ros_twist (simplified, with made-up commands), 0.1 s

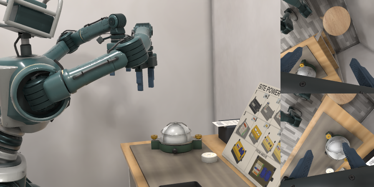R 461 0 255, 0 0 -100, 76 65 0, 68. L 421 221 294, 1 0 -100, 76 65 0, 110. Base. Camera -58 -1662 545, 28 94 -18, 95 -29 -5

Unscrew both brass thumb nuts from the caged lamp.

right_twist: {linear: {x: 0.091, y: -0.050, z: -0.067}, angular: {x: 0.02, y: -0.02, z: -1.71}}
right_gripper: {position: 0.036}
left_twist: {linear: {x: 0.000, y: 0.000, z: 0.000}, angular: {x: 0.00, y: 0.00, z: 0.00}}
left_gripper: {position: 0.110}
cmd_vel: {linear: {x: 0.000, y: 0.000}, angular: {z: 0.00}}
